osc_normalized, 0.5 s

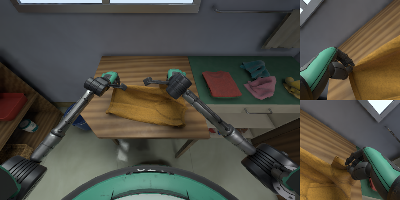R 498 -98 921, 26 -4 -96, 95 -16 26, 0, tips 17 48 120, 26 57 125, 4 55 124, -13 52 122, -28 54 110. L 558 187 850, 27 -1 -96, -96 6 -27, 0, tips 13 -49 121, 22 -57 126, 3 -57 125, -13 -50 122, -27 -52 109. Base. Head 0 52. Camera 100 0 1360, 57 0 -82, 0 -100 0

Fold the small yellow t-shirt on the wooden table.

[-0.200, -0.028, -0.028, -0.038, -0.216, 0.001, 1.00, 0.000, 0.000, 0.000, 0.000, 0.000, 0.000, 0.000, 0.000, 0.000, 0.000, 0.000, 0.000, 0.000, 0.000, 0.000, -0.068, 0.014, 0.004, -0.020, -0.216, -0.047, 1.00, 0.000, 0.000, 0.000, 0.000, 0.000, 0.000, 0.000, 0.000, 0.000, 0.000, 0.000, 0.000, 0.000, 0.000, 0.000, 0.000, 0.000, 0.000, 0.000, 0.000]
